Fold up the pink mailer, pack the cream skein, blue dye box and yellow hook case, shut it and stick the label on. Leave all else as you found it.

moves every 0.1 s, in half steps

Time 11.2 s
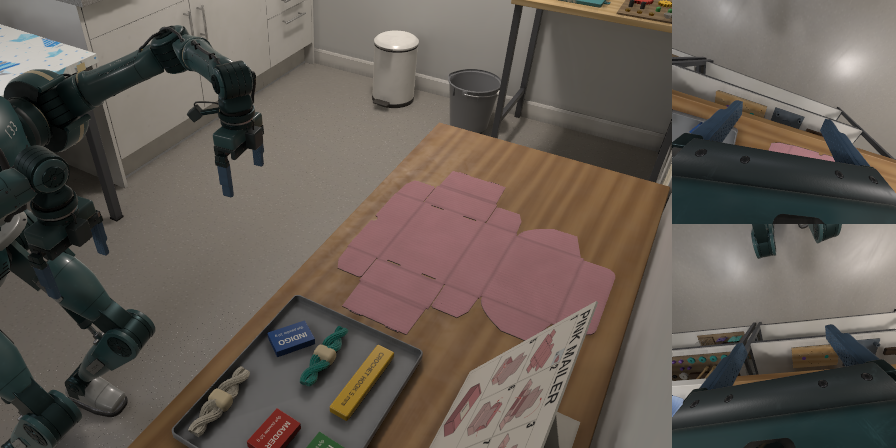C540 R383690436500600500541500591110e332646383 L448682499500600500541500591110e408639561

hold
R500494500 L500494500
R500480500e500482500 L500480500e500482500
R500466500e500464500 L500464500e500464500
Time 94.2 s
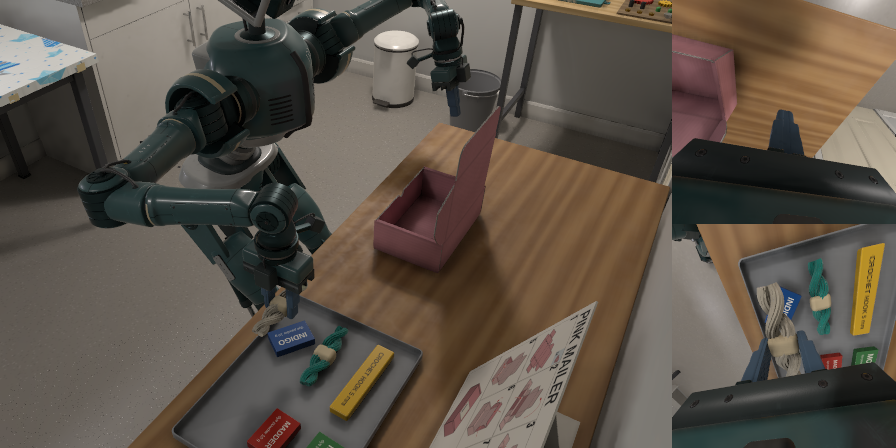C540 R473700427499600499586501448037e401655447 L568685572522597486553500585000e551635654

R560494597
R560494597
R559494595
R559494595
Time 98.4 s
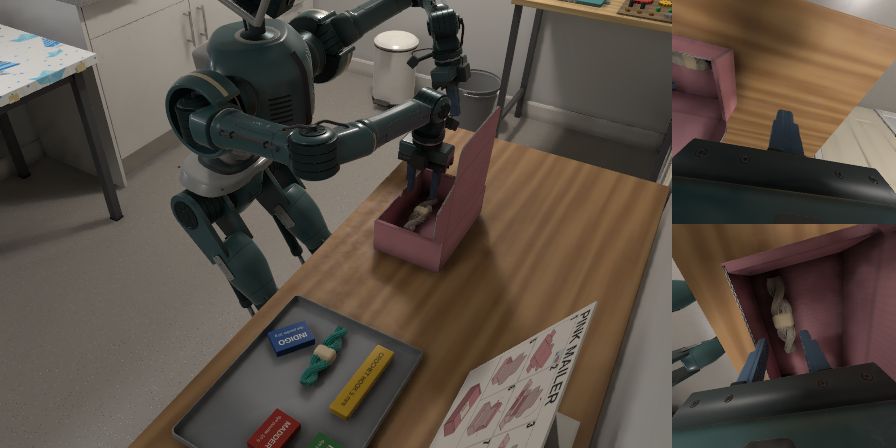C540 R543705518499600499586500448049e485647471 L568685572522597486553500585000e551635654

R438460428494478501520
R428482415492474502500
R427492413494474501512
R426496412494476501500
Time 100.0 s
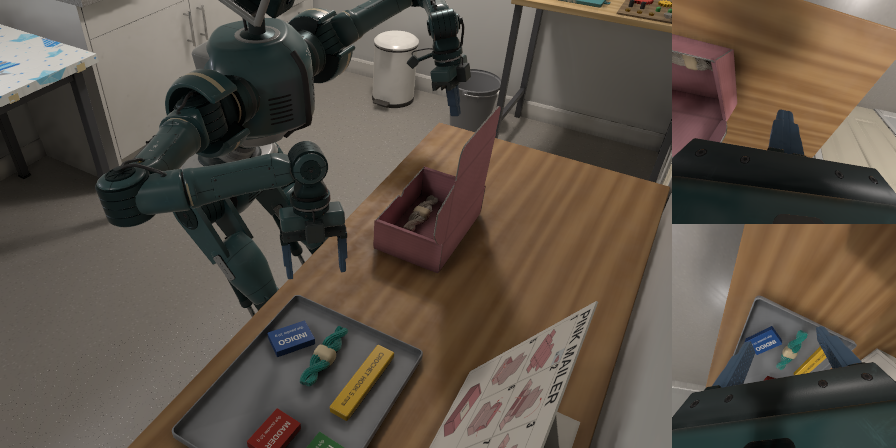C540 R485700445505598481598498520087e408653445 L568685572522597486553500585000e551635655

R444520407491474501500
R457544428491472501500
R471566452492472502500
R487550478494482501500
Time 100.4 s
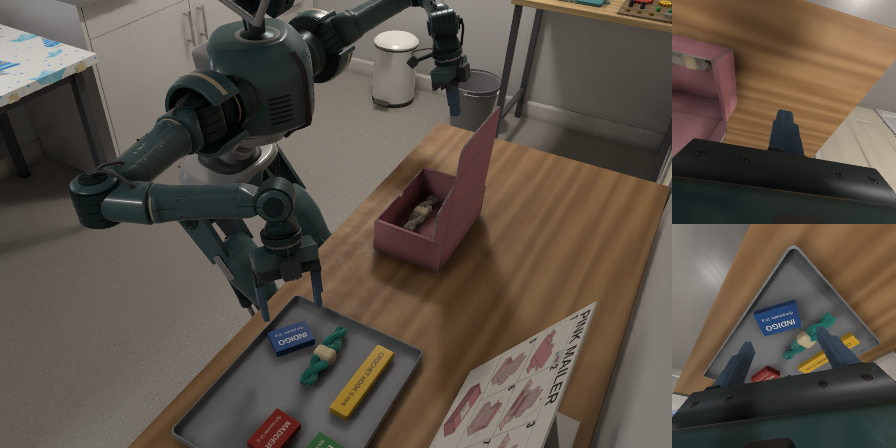C540 R475709429509597477592501539087e396657449 L568685572522597486553500585000e551635655

R496518493
R500502500500500500500
hold
hold
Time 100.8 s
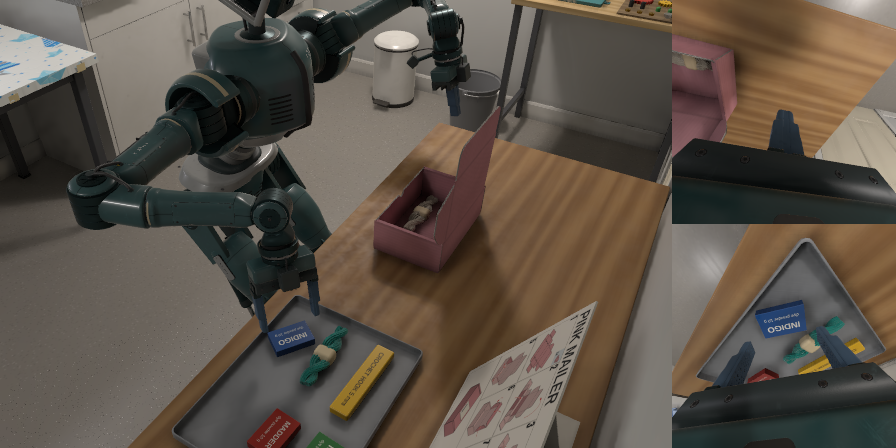C540 R474712428509597477591501541087e395658449 L568685572522597486553500585000e551635654

R501528502
R498556501
R498560501
R498546501
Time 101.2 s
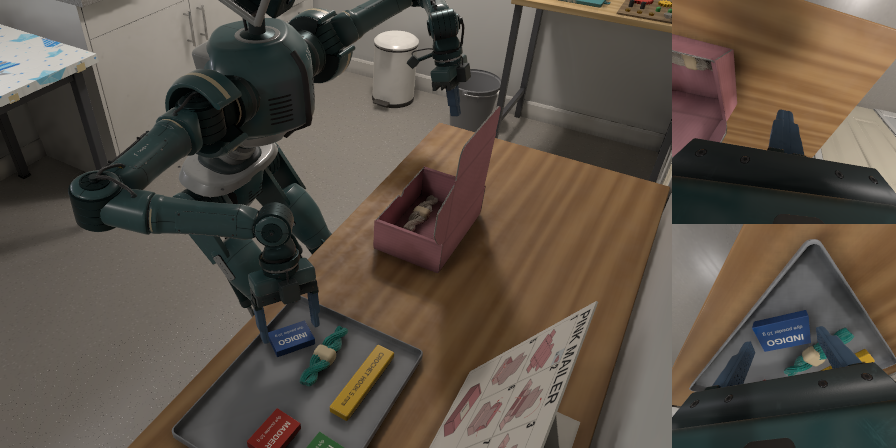C540 R474721429509597477591501541087e395659449 L568685572522597486553500585000e551635654

R500526500
hold
hold
R500500500500500500493
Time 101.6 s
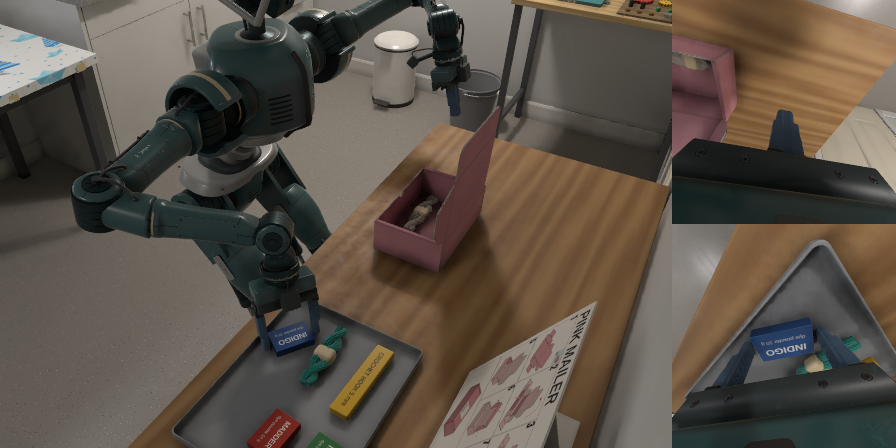C540 R474724429509597477591501541087e396659449 L568685572522597486553500585000e551634654

hold
R500500500500500500493
R500500500500500500493
R500500500500500500493
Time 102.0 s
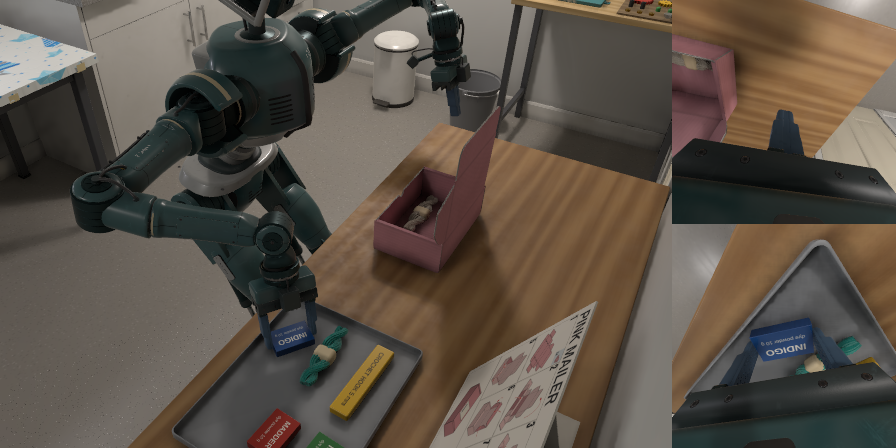C540 R474724429509597477591501541075e396659449 L568685572522597486553500585000e551635654

hold
R500500500500500500493
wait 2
R500452500
R502408503500498500500
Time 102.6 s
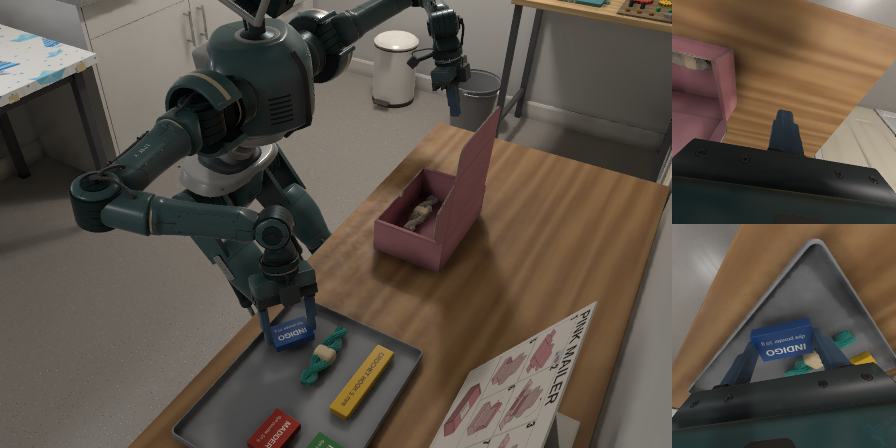C540 R474717428510597477591501541074e395659449 L568685572522597486553500585000e551635654

R511392519500494500500
R525406538500492500500
R540436562500488500500e538478486 Le500502500
R552464583500486500500
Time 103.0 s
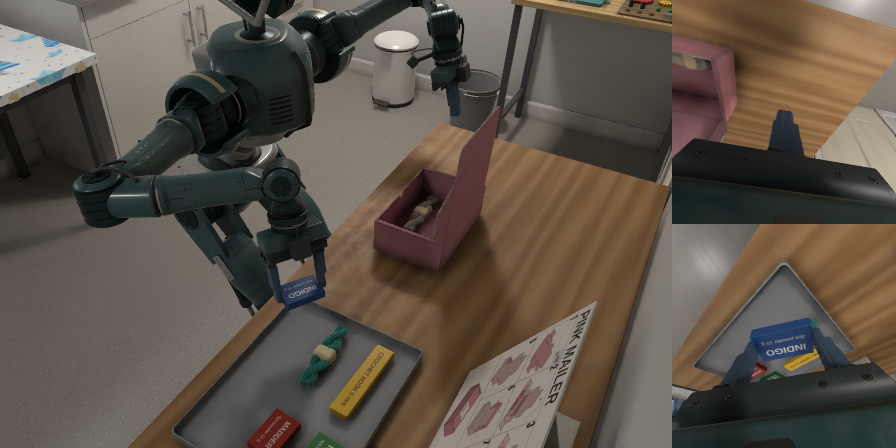C540 R481701438511597477588501548074e399656448 L568685572522597486553500585000e551635654

R558480593500486500500
R562488596501484502500
R565490592500484500500
R568492590502484499500
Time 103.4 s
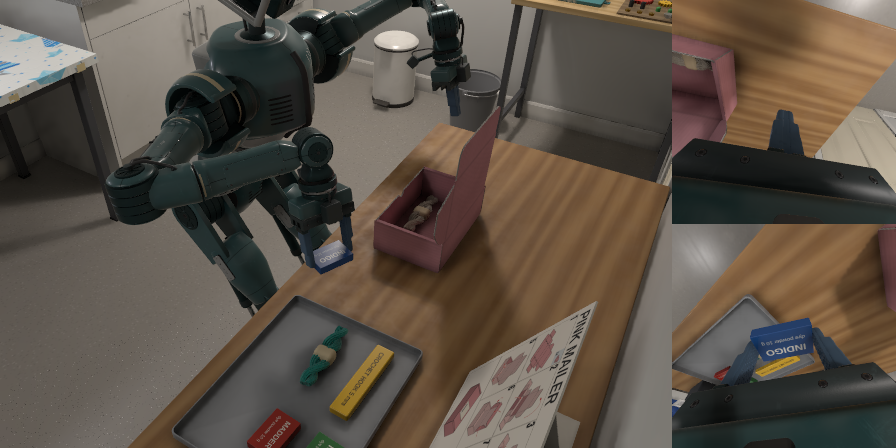C540 R494698458513597478582502557074e414651444 L568685572522597486553500585000e551635654

R575496583502486499500e600474496
R582500579502486499500e607474503
R588502573500484500500
R589504570500484500500
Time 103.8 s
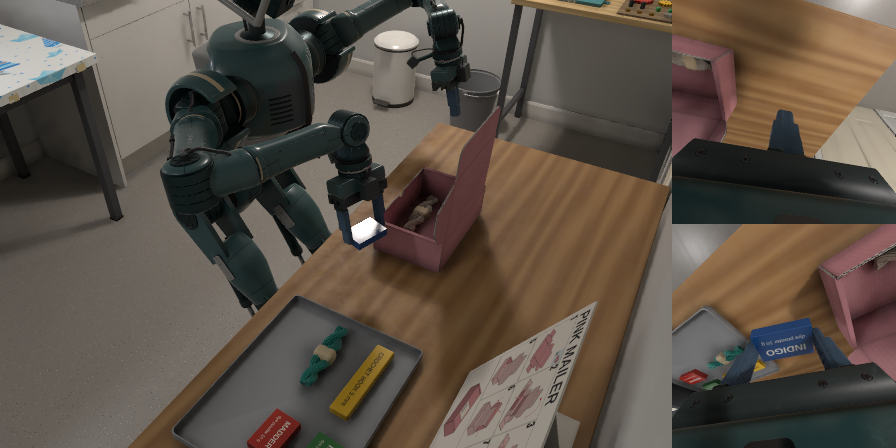C540 R512698474515597480575502566074e437646445 L568685572522597486553500585000e551635654

R590504568502484499500
R591504567501486497500
R591504567499486498500
R591504567500484500500
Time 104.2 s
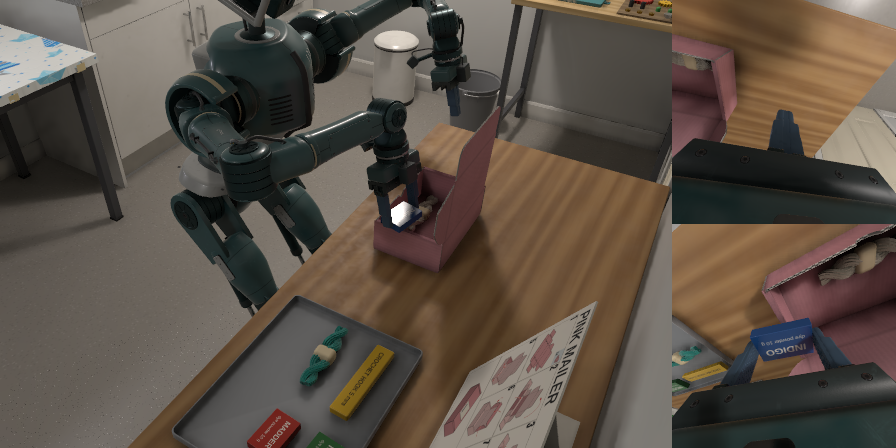C540 R531699489517597482568502573074e460645452 L568685572522597486553500585000e551635654

R591502567502484499500e589494554
R592502568501484497500
R590504568499486498500
R590504568499486498500
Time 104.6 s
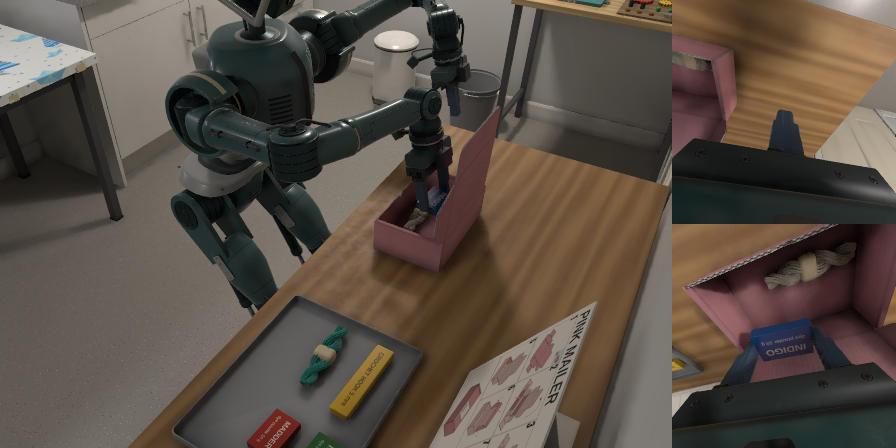C540 R550700503519597484560502580074e478645465 L568685572522597486553500585000e551635654

R591504567501484497500
R585504561501484497500
R553502538
hold
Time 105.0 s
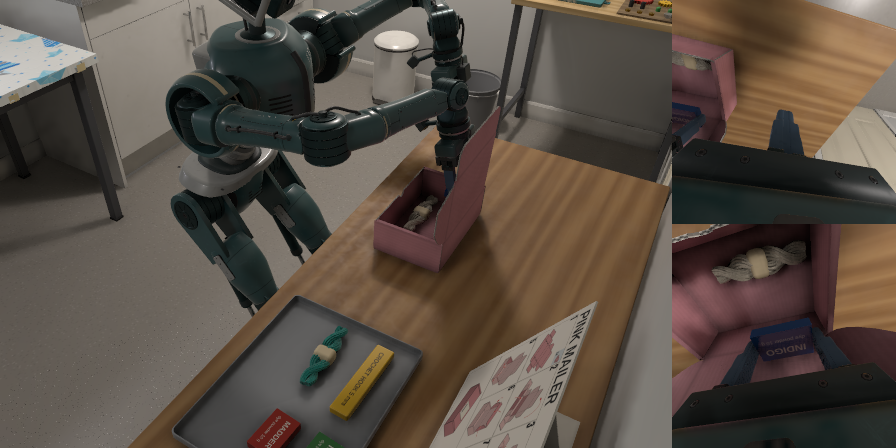C540 R565700514521597486553501585074e491646479 L568685572522597486553500585000e551635654

R502498496
R500500496500500500500
hold
hold
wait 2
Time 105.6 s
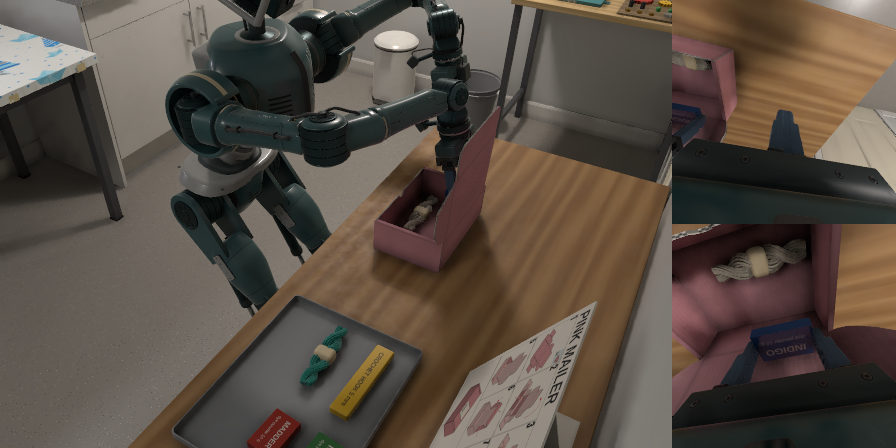C540 R565700513521597486553501585074e491646479 L568685572522597486553500585000e551635654

R501498497
hold
hold
hold
R498542501
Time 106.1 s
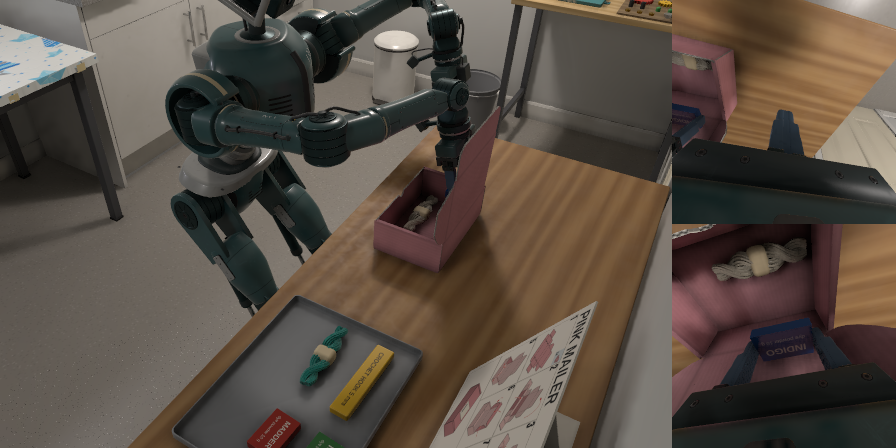C540 R565700513521597486553501585074e491646479 L568685572522597486553500585000e551635654

R498584501
R498602501
R498590501
R498568501
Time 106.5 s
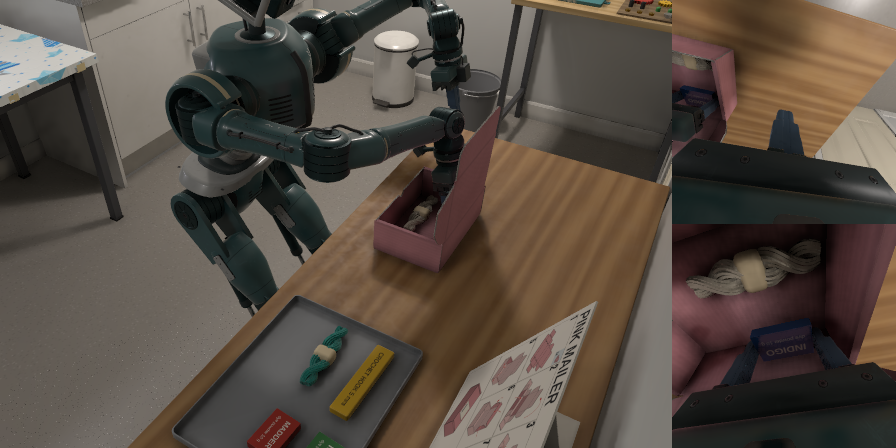C540 R564719513521597486553501585074e492656479 L568685572522597486553500585000e551635654

R500544500500500500510
R500520500500500500508
hold
hold
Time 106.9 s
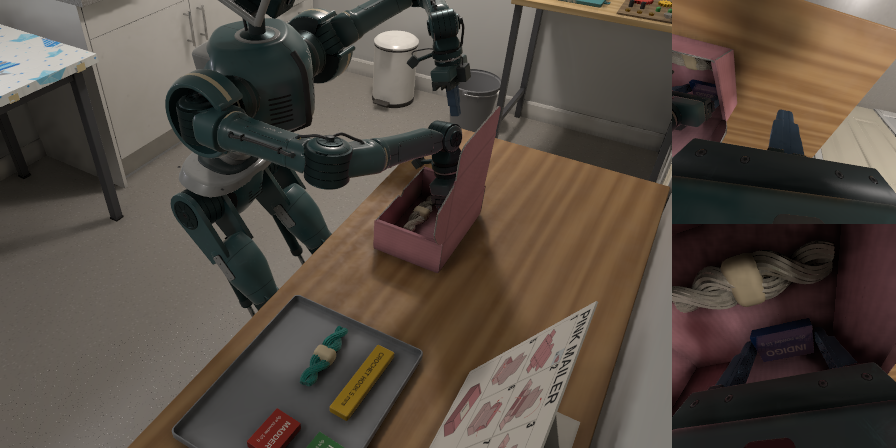C540 R564724513521597485552501585082e492659479 L568685572522597486553500585000e551635654

R500500500
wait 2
R490456506
R478412511
R466392506
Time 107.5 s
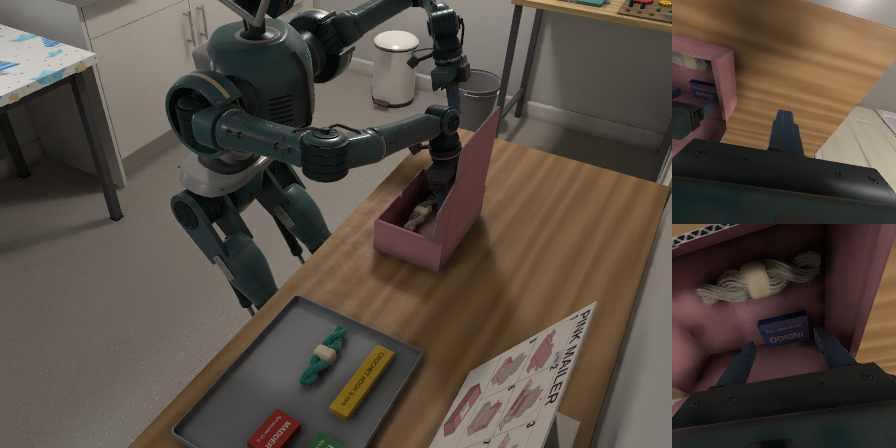C540 R561713515522597485553501585082e491654478 L568685572522597486553500585000e551635654

R458402492500504500493
R448428464503516501500
R437458438507530503500
R430482418508536502493
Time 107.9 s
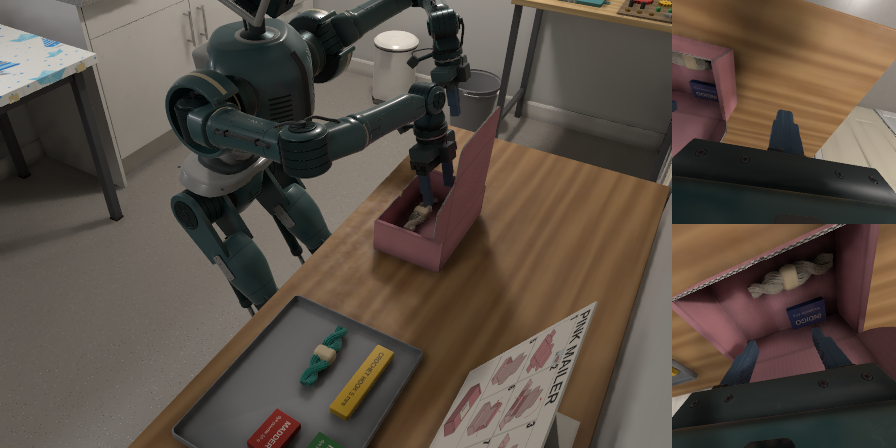C540 R549699506519597485564499576070e483645469 L568685572522597486553500585000e551635655

R430492411505534501500
R429496409507534503493
R429498409507534503500
R429498409507534503493
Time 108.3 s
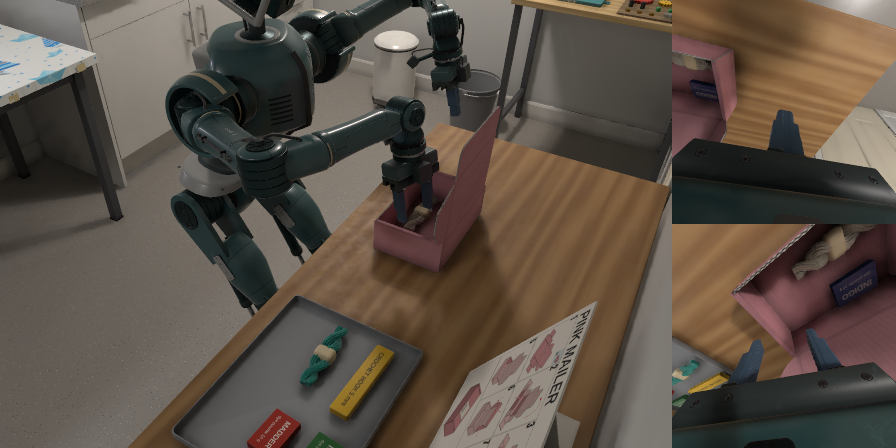C540 R534698487515598486581496558056e466646455 L568685572522597486553500585000e551635655

R428498410505534501500e413500456
R429496412505534501495e413500464
R430496411505532504500e414504470
R434498409505532504500e418506477
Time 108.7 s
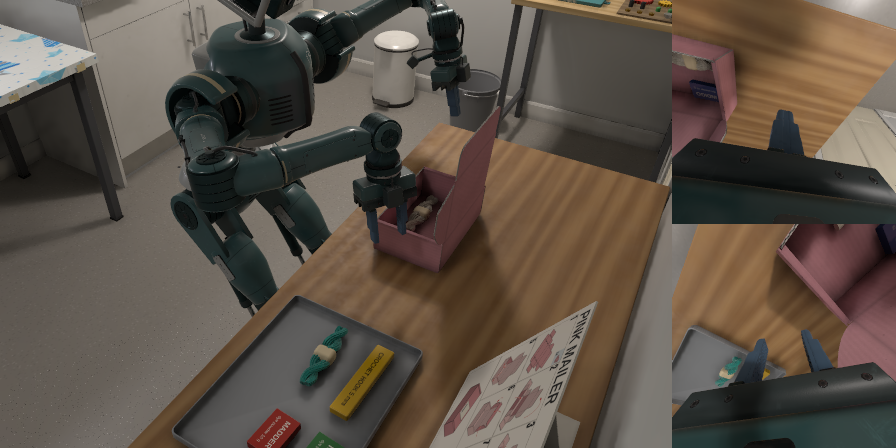C540 R519698468510599487593496537048e447646447 L568685572522597486553500585000e551635655

R439500406505534501500
R448502401505536501500
R459506396507538503500
R471510394507538503500
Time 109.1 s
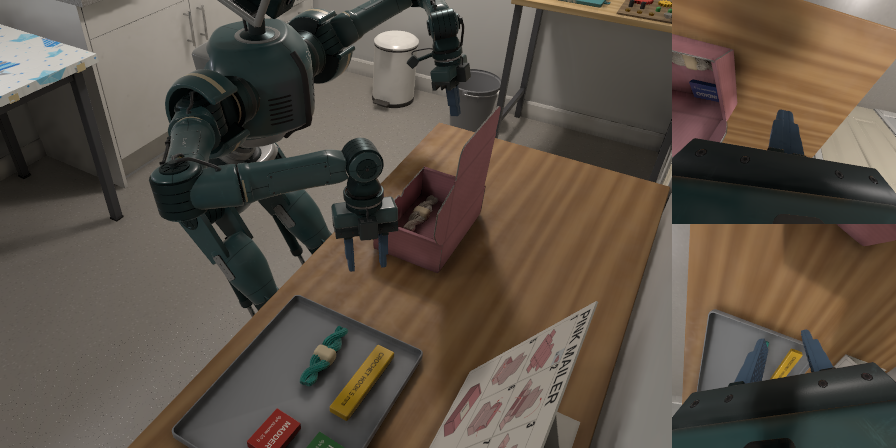C540 R509698447505599490599496510048e433649444 L568685572522597486553500585000e551635654

R481510390505536501500
R485510390505536501500
R485512390505538501500
R485512390505538501500
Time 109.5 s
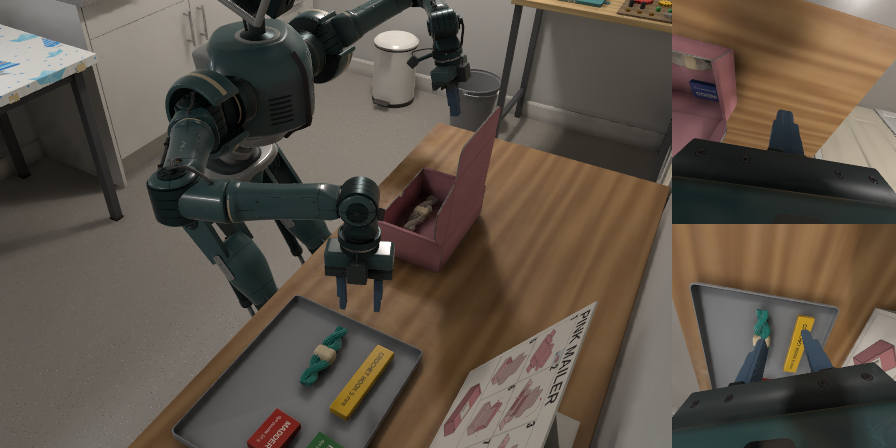C540 R505701423502600494598497482048e431651443 L568685572522597486553500585000e551635654

R486512392505536501500
R486512392505536501500e540498504
R487518396505538501500
R491540424505538501500
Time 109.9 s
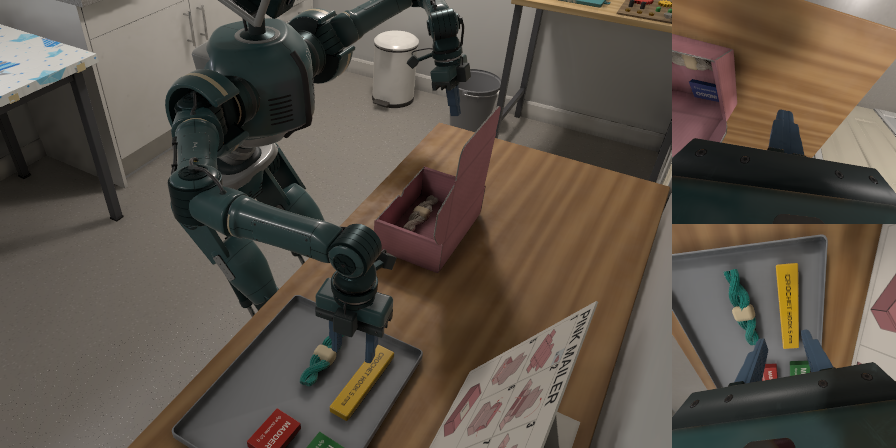C540 R501704401499600499590500456048e439652444 L568685572522597486553500585000e551635654

R495564456504534502500
R499550479501522502500
hold
hold
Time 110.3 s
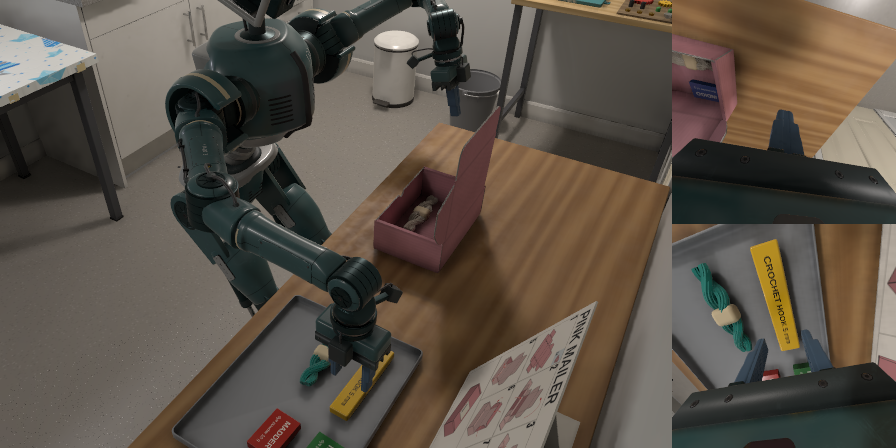C540 R501712397498600500583501444048e445656445 L568685572522597486553500585000e551635654

hold
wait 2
R501500502
hold
hold
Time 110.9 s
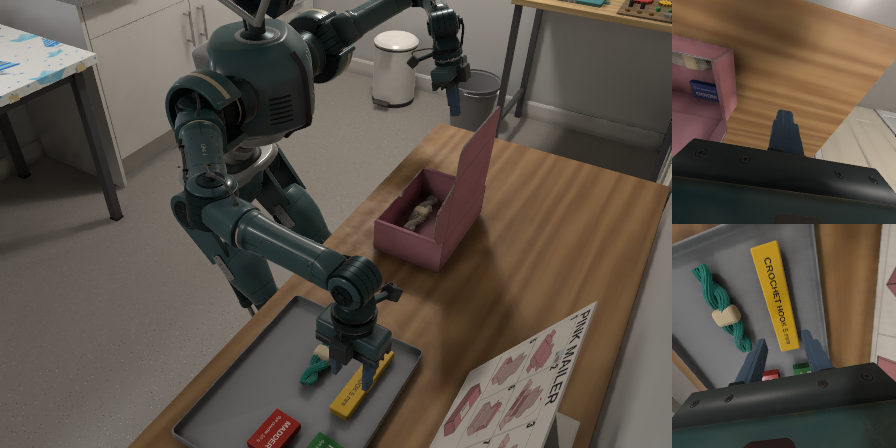C540 R501712397498600500583501444048e444656445 L568685572522597486553500585000e551635654

hold
R500530500
R502558499
R502562499
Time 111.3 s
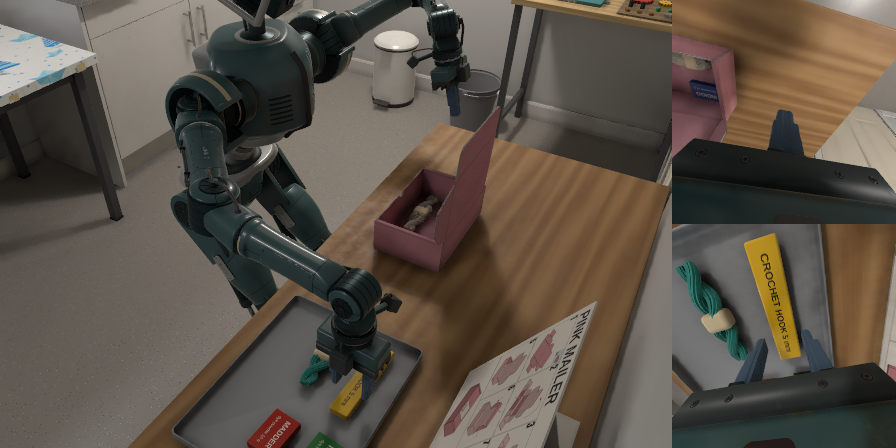C540 R501718397498600500583501445048e445658445 L568685572522597486553500585000e551635654

R503548501
R500526500
R500508500
hold
R500500500500500500493
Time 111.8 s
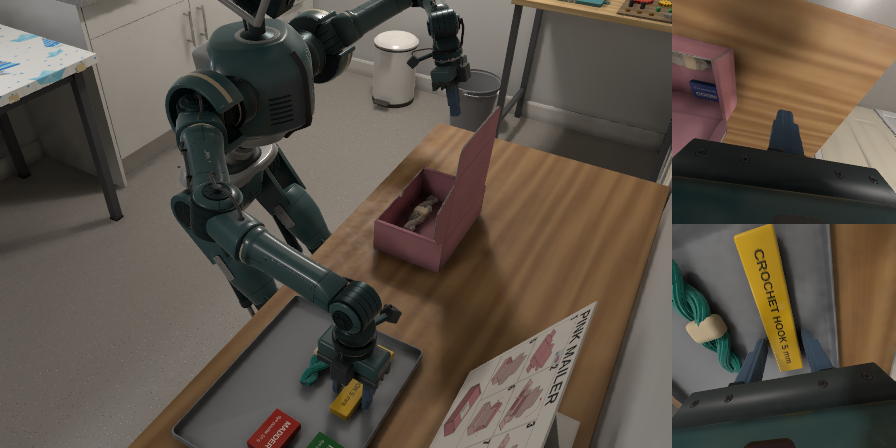C540 R501725397498600500583501445048e445661445 L568685572522597486553500585000e551635654

hold
hold
R498500501500500500493
hold
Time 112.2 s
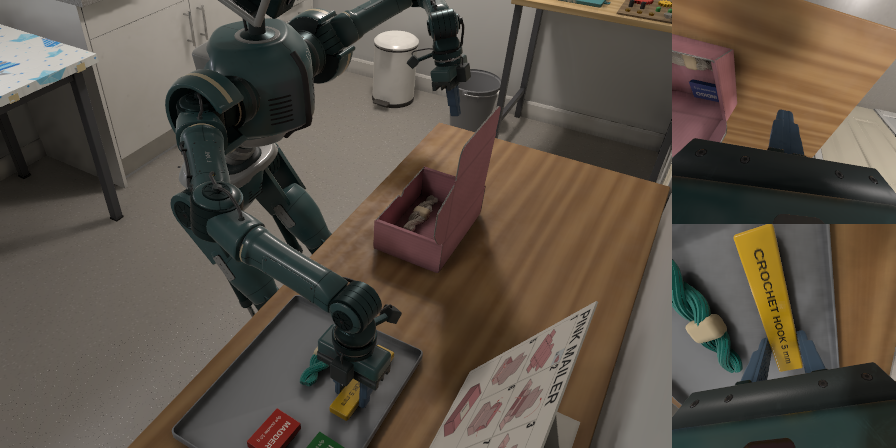C540 R501725397498600500583501445036e445661445 L568685572522597486553500585000e551635654

R500500500500500500493
hold
hold
hold
hold
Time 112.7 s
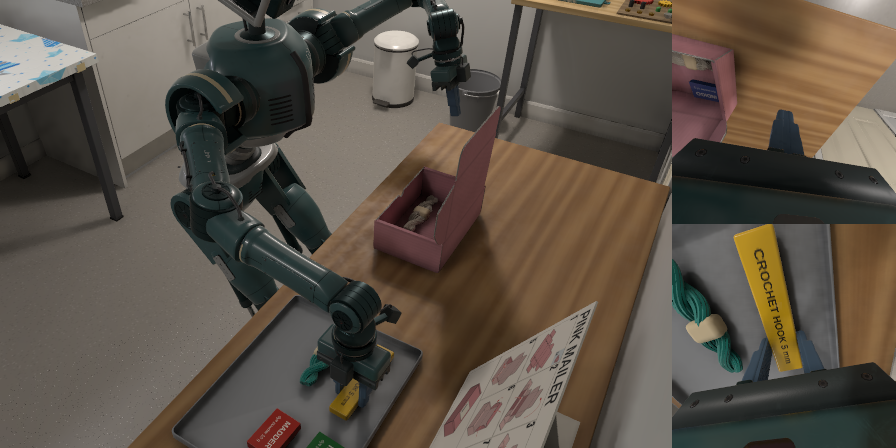C540 R501725397498600500583501445035e445661445 L568685572522597486553500585000e551635654

R500454500
R499408503
R502392520
R505406544
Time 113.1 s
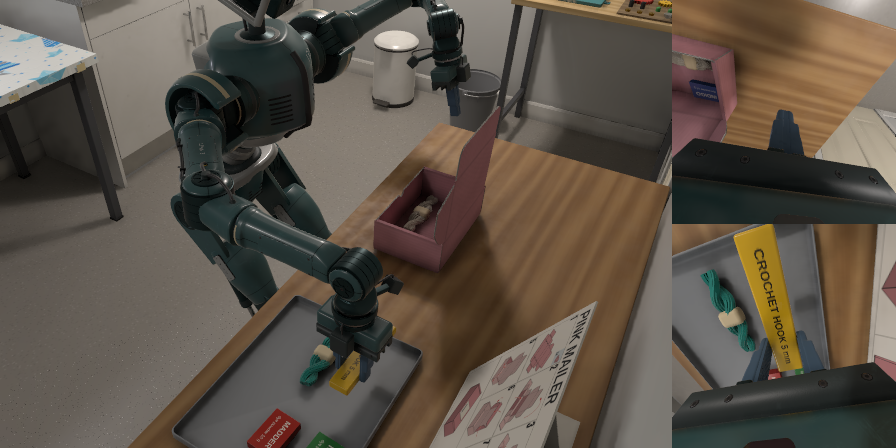C540 R502707400499600499583501445035e443655445 L568685572522597486553500585000e551635654

R509436574
R510466599500498500500
R512484609
R513490611e471492499
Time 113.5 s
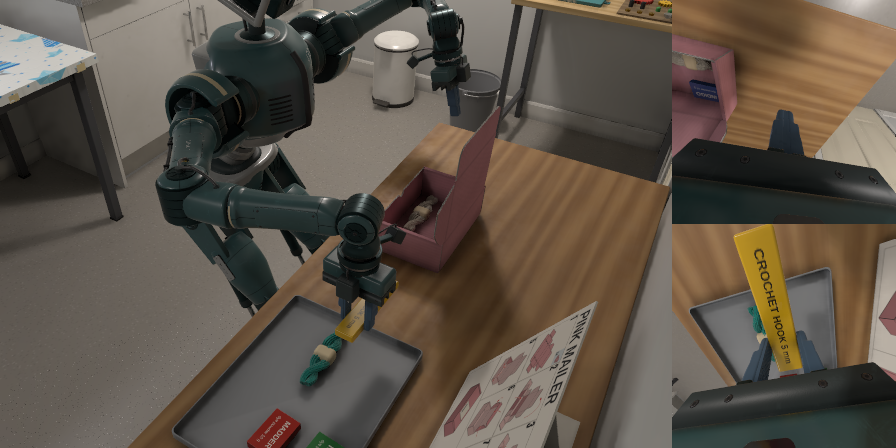C540 R504700420499600499584500445035e434651444 L568685572522597486553500585000e551635654

R513492611e486492499
R512492614e496492500
R514492613e505492501
R518494611503498501500e515492502
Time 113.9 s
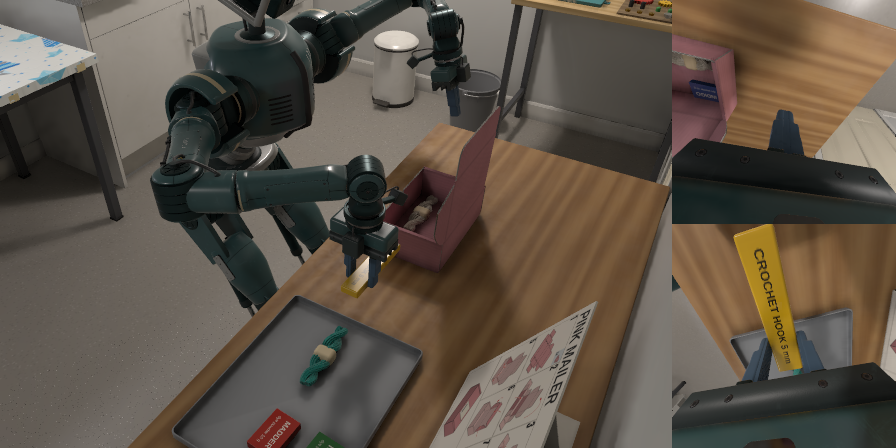C540 R507698444499600499584501445035e433649444 L568685572522597486553500585000e551635654

R528496609
R540498606
R552502599
R561506594
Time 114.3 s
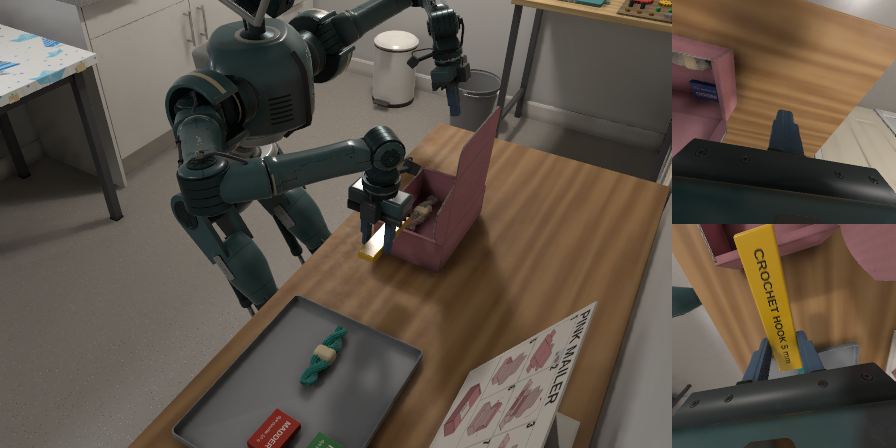C540 R516698466498600500584501446035e443648445 L568685572522597486553500585000e551635654

R566508591
R568506590499498498500e582490532
R568506590e585490540
R567506588e583494546
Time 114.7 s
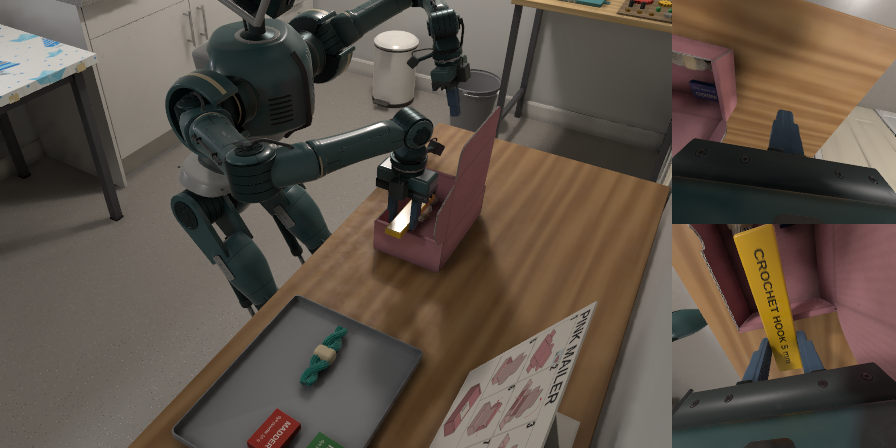C540 R531699485499600499585500447035e461646452 L568685572522597486553500585000e551635654

R569508587502498499500e582500551
R564506583e574498553
R539504553
hold
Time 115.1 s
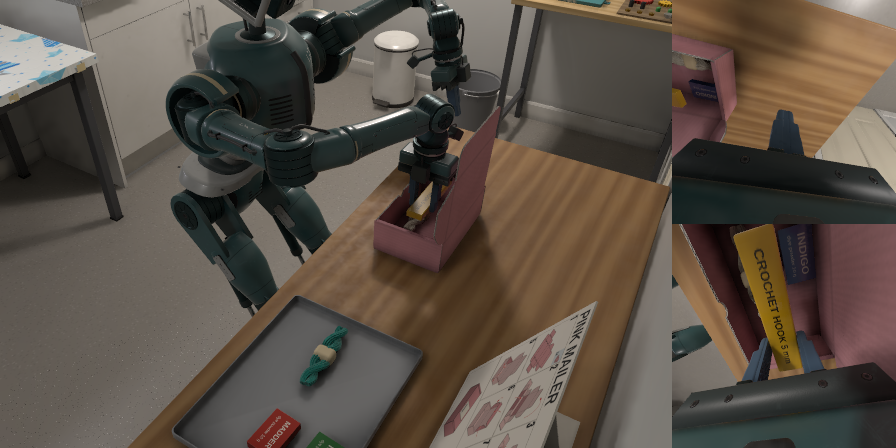C540 R542701499499600499585500447035e476646463 L568685572522597486553500585000e551635654

R502500499
hold
R500506500
R499542498
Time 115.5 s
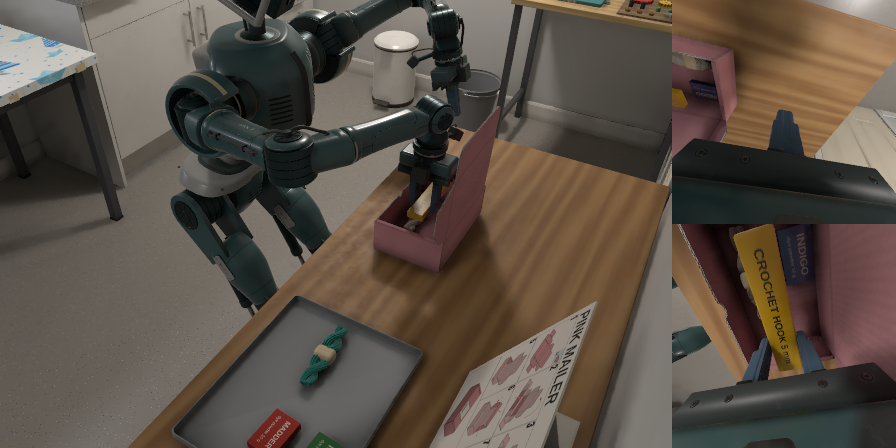C540 R542702498500600499585500447035e476646462 L568685572522597486553500585000e551635654

R498580497
R499598498
R500592500
R498568501
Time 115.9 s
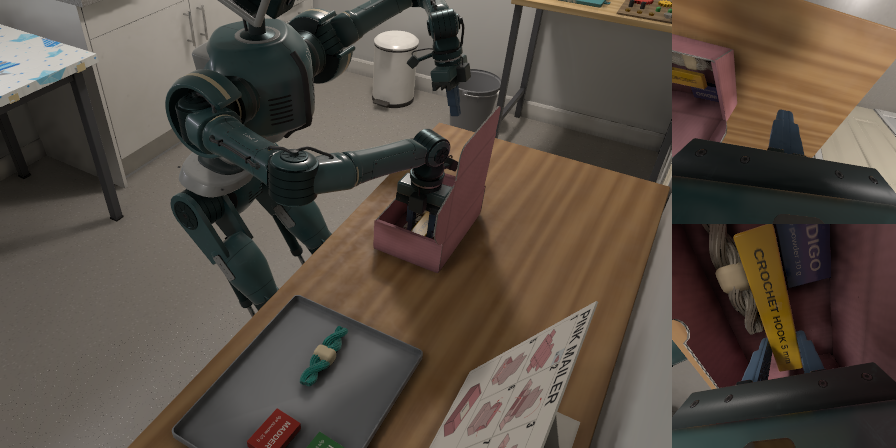C540 R541721498499600499585501448035e477655462 L568685572522597486553500585000e551635654

R498542501500500500510
R500520500500500500508
hold
hold
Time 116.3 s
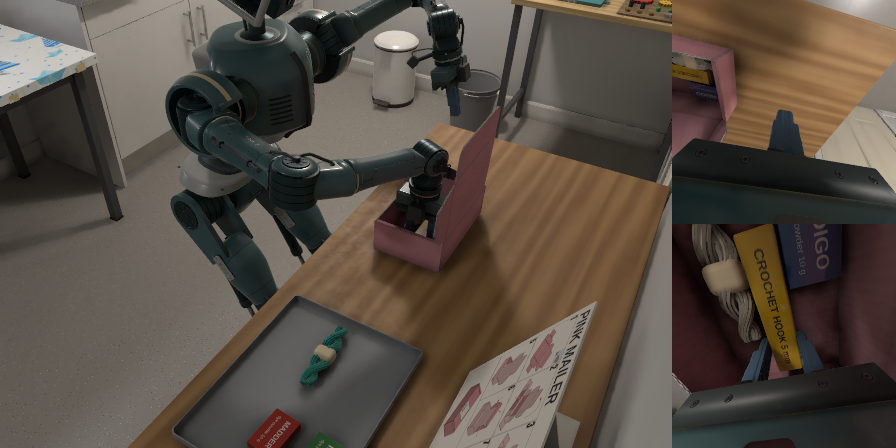C540 R541725498499600500585501448037e477658462 L568685572522597486553500585000e551635654

hold
hold
hold
hold
R500454500501494497500
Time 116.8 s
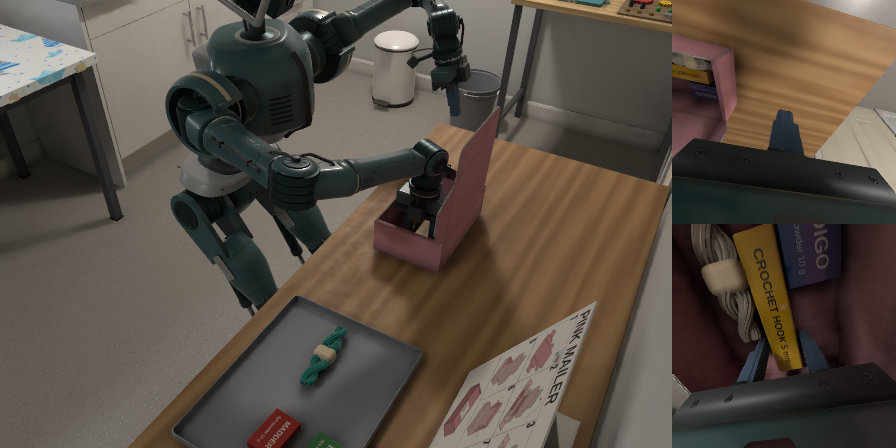C540 R541725498499600500585501448043e477658462 L568685572522597486553500585000e551635654

R503408501501486497495
R503394501501478495500
R503408501501472495487
R502420499503468493500
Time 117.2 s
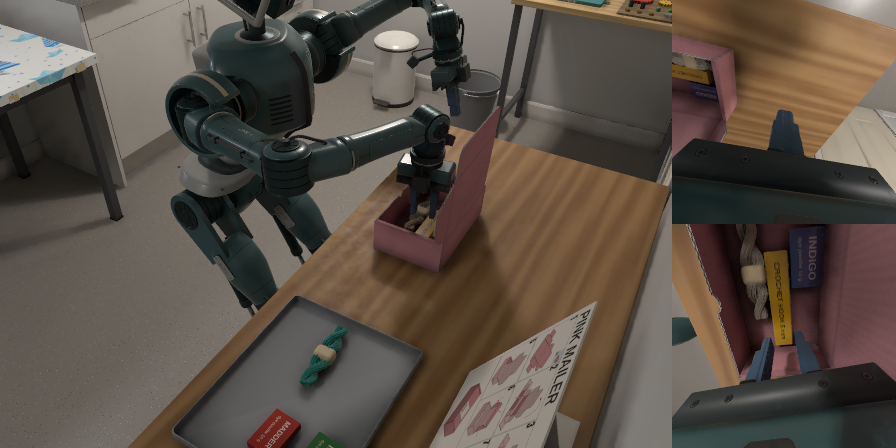C540 R542703498503600501593497463030e475649461 L568685572522597486553500585000e551635654

R503424501502464492492 L499502494
R503426501502462492500 L494514459499500498500
R503428501502462492492 L490528422497500495500
R504428500504464491500 L487534401497500495500
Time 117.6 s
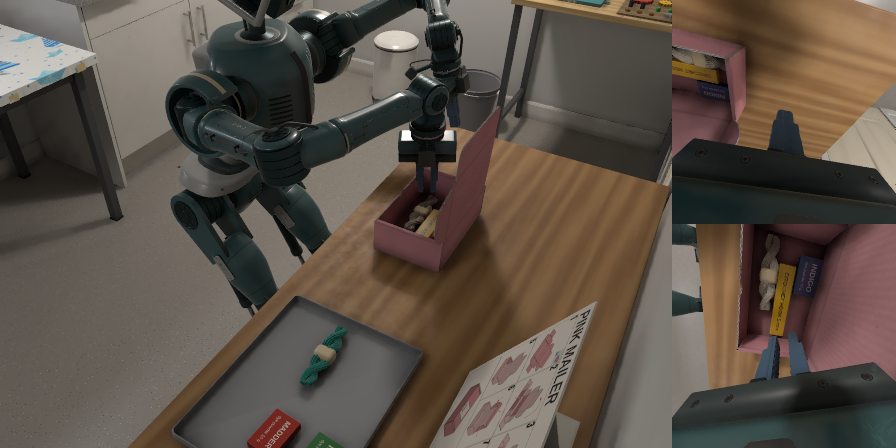C540 R543688498509599505599492490014e473644460 L567689561524596485553500585000e554633647

R503428501502464492494 L486534399495500496500e526482403
R503426501502464492500 L487534401494500494500e520486402
R503428501502462492494 L487538405496500493500e516496402
R503428501504462491500 L489552423497502495500e513512417
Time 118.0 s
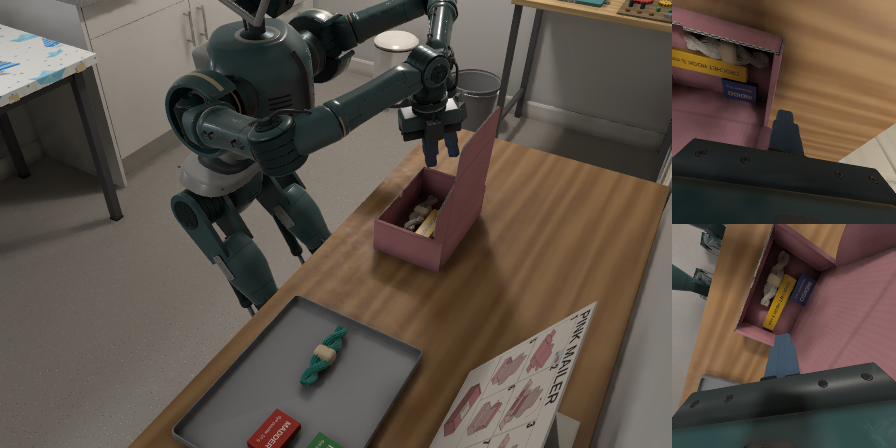C540 R543672498513599510597485517000e472638461 L564697541528595483553500585000e558631626

R502428503501462490500 L492564449e512522442
R502426503501464490500 L497556476497500499500e509522472
R504428502502464492500 L500538493
R506432499502462492500 L503522501
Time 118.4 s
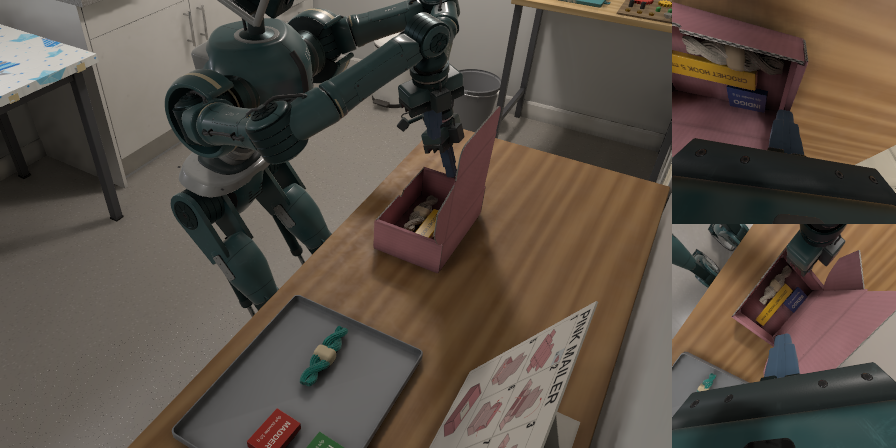C540 R544656499517597515588478542000e472633463 L563705536529594481553500585000e560634617

R516442495502462492500
R524454490504462491500
R535468484504464491500
R546484475502464492500
